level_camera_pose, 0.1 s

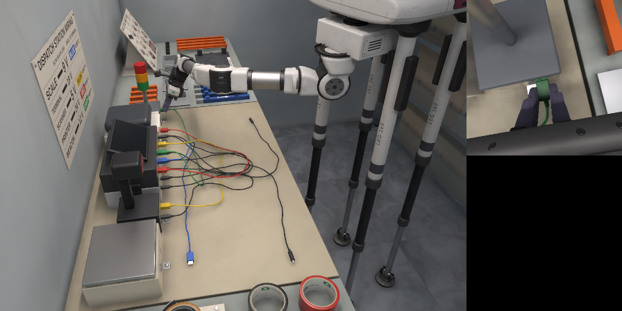R -322 780 1496, -45 89 -7, -16 0 99, 18. Base. Camera 1649, -1 57 82, 100 2 0
R420695624455589493484500599018 B500500500

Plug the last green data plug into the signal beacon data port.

R420695624456589493485500599030
